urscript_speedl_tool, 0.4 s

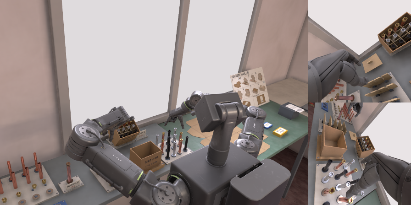R 167 780 1231, -1 100 0, -99 -1 13, 60, tips 13 -11 103, 13 88 104, 5 37 62, -9 34 56, -18 33 50. L -168 764 1068, -4 100 4, 72 5 -69, 25, tips 13 -14 105, 13 -65 105, 5 -36 63, -9 -34 55, -18 -33 50. Base. Camera 952, 4 46 88, 100 -8 0

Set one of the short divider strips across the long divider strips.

speedl(in_tool([0.000, 0.001, 0.000, 0.00, 0.00, 0.00]), a=5) # right
rq_move(65) # right
set_thumb([0.000, 0.000, 0.000]) # right
set_index([0.000, 0.000, 0.000]) # right
set_middle([0.000, 0.000, 0.000]) # right
set_ring([0.000, 0.000, 0.000]) # right
set_little([0.000, 0.000, 0.000]) # right
speedl(in_tool([-0.045, 0.115, 0.129, 0.06, 0.00, 0.08]), a=5) # left
rq_move(232) # left
set_thumb([0.000, -0.019, 0.000]) # left
set_index([0.000, 0.020, 0.000]) # left
set_middle([0.000, 0.000, 0.000]) # left
set_ring([0.000, 0.000, 0.000]) # left
set_little([0.000, 0.000, 0.000]) # left
set_base([0.000, 0.000, 0.000])
